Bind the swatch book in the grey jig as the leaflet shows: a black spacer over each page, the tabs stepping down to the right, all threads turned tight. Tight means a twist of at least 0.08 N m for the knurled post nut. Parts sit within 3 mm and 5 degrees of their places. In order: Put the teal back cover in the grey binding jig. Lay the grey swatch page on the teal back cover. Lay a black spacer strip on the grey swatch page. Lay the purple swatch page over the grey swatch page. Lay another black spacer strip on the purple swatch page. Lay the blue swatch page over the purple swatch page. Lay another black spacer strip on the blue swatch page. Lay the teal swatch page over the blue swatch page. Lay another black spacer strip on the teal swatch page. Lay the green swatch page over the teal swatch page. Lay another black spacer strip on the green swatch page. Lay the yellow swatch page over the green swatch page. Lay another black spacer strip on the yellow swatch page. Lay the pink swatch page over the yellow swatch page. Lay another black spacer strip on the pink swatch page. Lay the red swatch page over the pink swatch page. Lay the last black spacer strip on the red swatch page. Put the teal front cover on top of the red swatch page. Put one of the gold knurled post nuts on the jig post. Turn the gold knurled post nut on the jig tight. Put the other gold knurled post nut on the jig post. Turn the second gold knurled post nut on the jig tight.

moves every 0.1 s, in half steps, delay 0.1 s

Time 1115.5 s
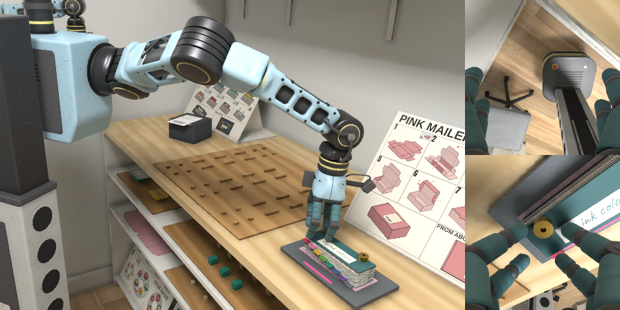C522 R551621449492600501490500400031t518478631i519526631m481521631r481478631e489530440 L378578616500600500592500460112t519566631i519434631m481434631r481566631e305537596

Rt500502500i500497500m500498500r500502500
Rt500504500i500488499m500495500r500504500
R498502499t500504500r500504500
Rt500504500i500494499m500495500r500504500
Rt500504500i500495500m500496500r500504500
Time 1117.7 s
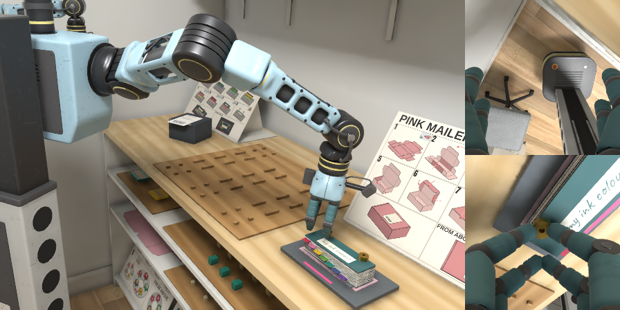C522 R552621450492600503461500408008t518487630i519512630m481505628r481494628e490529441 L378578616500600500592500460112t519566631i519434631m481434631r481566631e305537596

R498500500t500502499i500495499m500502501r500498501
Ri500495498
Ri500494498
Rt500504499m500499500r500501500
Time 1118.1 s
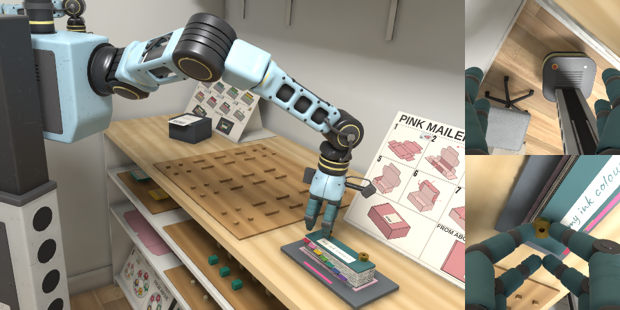C522 R552621451492600503457499410012t518485631i519513631m481507629r481491629e490529441 L378578616500600500592500460112t519566631i519434631m481434631r481566631e305537596

R498500500t500502499i500497499m500499500r500501500
R498498500t500500499i500499500m500501500r500499500
Rt500497500i500503500m500503500r500497500
Rt500495500i500505500m500505500r500495500
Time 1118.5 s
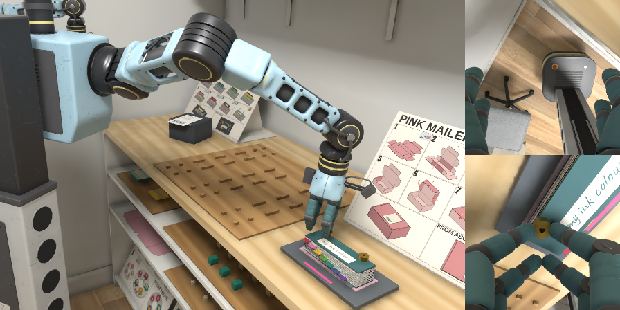C522 R552621451492600503457499410012t518485630i519514631m481507629r481492629e490529441 L378578616500600500592500460112t519566631i519434631m481434631r481566631e305537596

Rt500493501i500507500m500510501r500491501
R498498499t500496501i500507500m500510502r500491502
R496498493502466500500i500504500m500509501r500492501
R495496487502420500500m500506501r500495501
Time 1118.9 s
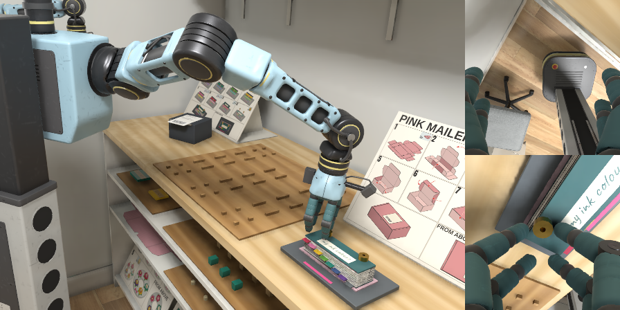C522 R552621451492600503457499410025t518479631i519520631m481515630r481484630e490529441 L378578616500600500592500460112t519566631i519434631m481434631r481566631e305537596

R497496480502378500500
R498496476500354500500m500502501
R502496475500344500500r500499500
R507496478500340500500
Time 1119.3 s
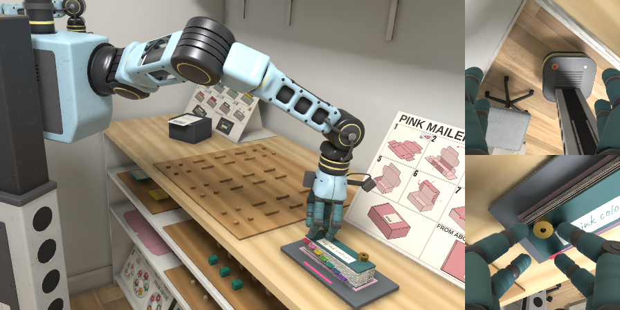C522 R552620449492600500506500400027t518479631i519522631m481521631r481480631e489530440 L378578616500600500592500460112t519566631i519434631m481434631r481566631e305537596

R511496481500338500500
R516498483500338500500
R517498487502338500500
R520498491502338500500
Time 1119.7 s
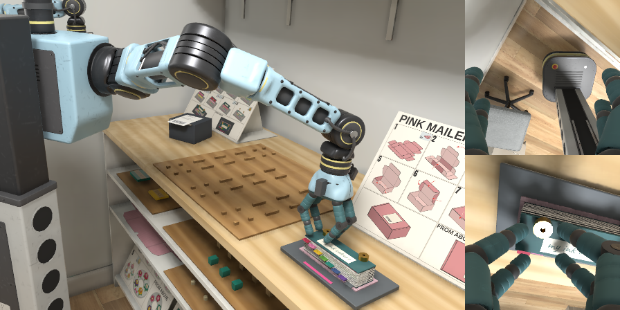C522 R553620445495600493579500439027t518479631i519522631m481522631r481479631e488532438 L378578616500600500592500460112t519566631i519434631m481434631r481566631e305537596

R520498497502338500500
R521500501500338500500
R520500505500338500500
R519500510500338500500
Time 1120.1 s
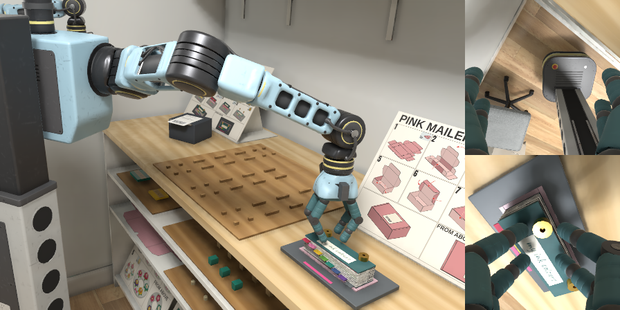C522 R557620444501600492598500521027t518479631i519522631m481522631r481479631e487535436 L378578616500600500592500460112t519566631i519434631m481434631r481566631e305537596

R514500515500338498500
R511500518501338498500
R506500517501372498500
R503500512500418500500
